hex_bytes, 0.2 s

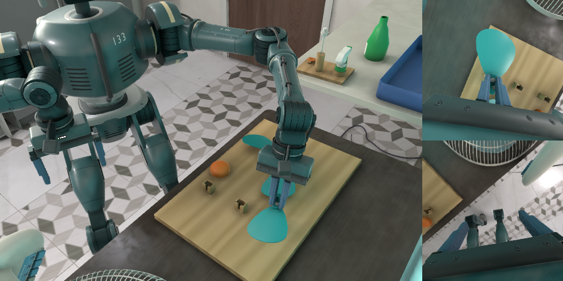R -322 558 588, 0 100 0, -91 0 -42, 110. L 125 652 561, -12 96 -23, -88 0 47, 12. Base. Camera 779, -3 64 77, 100 4 0

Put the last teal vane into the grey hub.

80080080080080080000069881179A8CC8134E6FFF800800800
